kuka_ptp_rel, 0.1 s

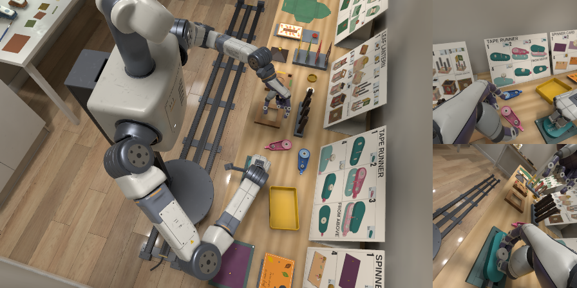R joints 46 36 -81 105 61 -47 -16, 410 -14 848, 1 -1 -100, 15 99 -1, 20, tips 15 30 124, 23 65 125, 6 65 125, -10 41 57, -21 41 52. L joints 1 49 -11 126 56 -56 41, 457 187 999, -1 -56 -83, -100 7 -3, 43, tips 15 -7 124, 15 -86 126, 6 -44 75, -10 -40 66, -21 -39 60. Torso joints 794. Base. Camera 344 -465 1942, -9 44 -89, 98 19 0

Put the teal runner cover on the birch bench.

R: PTP_REL {A1 1.56, A2 -1.66, A3 -0.52, A4 -3.46, A5 8.12, A6 -3.64, A7 -13.60}
R: GRIP(5.2)
L: PTP_REL {A1 0.05, A2 -0.03, A3 -0.04, A4 -0.02, A5 -0.03, A6 -0.03, A7 0.01}
